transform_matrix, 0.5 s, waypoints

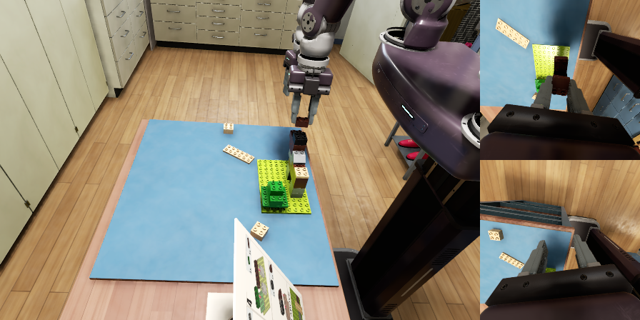R 283 -296 1022, 1 0 -100, -95 -32 -1, 51. L 307 -71 1073, -2 15 -99, -99 10 3, 31. Base. Camera 495 540 1495, -5 -72 -69, -100 0 7
right matrix: 0.321 -0.947 0.007 0.283 -0.947 -0.321 0.001 -0.296 0.001 -0.007 -1.000 1.022; gripper: 0.051
left matrix: -0.102 -0.995 -0.018 0.307 -0.984 0.098 0.148 -0.071 -0.146 0.033 -0.989 1.073; gripper: 0.031
base: 0.000 0.000 0.000

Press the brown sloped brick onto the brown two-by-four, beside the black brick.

right matrix: 0.487 -0.873 0.004 0.283 -0.873 -0.487 -0.007 -0.316 0.008 0.000 -1.000 1.000
left matrix: 0.025 -1.000 -0.009 0.309 -0.983 -0.026 0.179 -0.089 -0.180 0.004 -0.984 1.041; gripper: 0.000
base: 0.001 0.000 0.000
